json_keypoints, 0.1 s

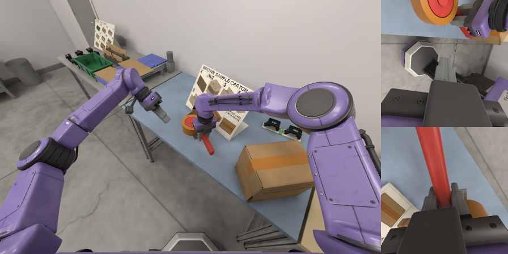R 561 -61 129, -1 0 -100, -34 94 1, 26. L 563 106 249, -24 -60 -76, -55 -56 62, 0. Base. Head 0 49. Camera 129 0 693, 66 0 -75, 0 -100 0
{"right": {"points": [561.8, -61.1, 249.2, 568.8, -82.4, 129.1, 553.2, -38.9, 129.3]}, "left": {"points": [592.2, 177.5, 340.9, 557.6, 100.1, 255.5, 568.6, 111.3, 243.1]}, "base": [0.0, 0.0, 0.000], "head": [0.001, 0.849]}

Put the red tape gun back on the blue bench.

{"right": {"points": [559.7, -62.4, 186.5, 566.1, -78.9, 66.5, 554.0, -45.3, 66.6]}, "left": {"points": [591.9, 177.5, 340.9, 557.2, 100.0, 255.4, 568.2, 111.3, 243.1]}}
